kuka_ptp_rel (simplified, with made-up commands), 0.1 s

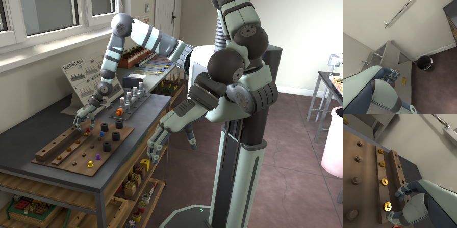R joints 122 15 -22 109 -26 23 -23, 500 -341 58, 2 0 -100, 100 1 2, 34, tips 12 16 105, 20 63 105, 5 63 105, -8 34 55. L joints 160 -14 -62 125 -56 -16 -18, 407 353 344, 0 0 -100, -100 0 0, 81, tips 13 10 103, 18 -89 104, 3 -89 105, -11 -90 102. Torso joints 709. Base. Camera 631 789 662, -40 -81 -43, -91 42 5

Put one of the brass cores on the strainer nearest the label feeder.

R: PTP_REL {A1 -0.57, A2 0.16, A3 0.13, A4 -0.41, A5 -0.03, A6 0.16, A7 -0.03}
R: GRIP(32.6)
R: SET_thumb({thumb_x -0.1, thumb_y 1.4, thumb_z 0.0})
R: SET_index({index_x 0.0, index_y -2.0, index_z 0.0})
R: SET_middle({middle_x 0.0, middle_y -2.0, middle_z 0.0})
